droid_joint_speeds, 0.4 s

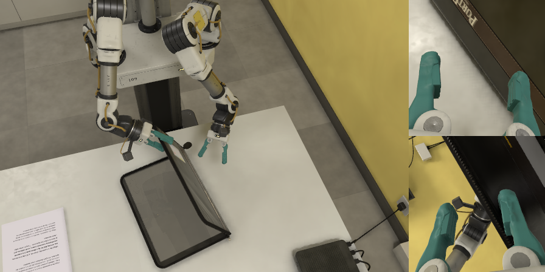R joints -21 30 -30 123 -83 -66 127, 469 -65 1013, 36 78 -51, -22 -46 -86, 44. L joints -38 59 -36 126 -33 -67 -149, 482 93 874, 67 -46 -58, -57 -82 0, 72. Torso joints 690. Camera 1139 -139 2056, -53 16 -83, 28 96 1

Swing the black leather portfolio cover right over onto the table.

[-0.36, -0.30, 0.10, 0.13, 0.09, 0.53, -0.01, 0.38, -0.17, -0.65, -0.33, 0.04, -0.57, 0.43, 0.38, 0.00, 0.000]
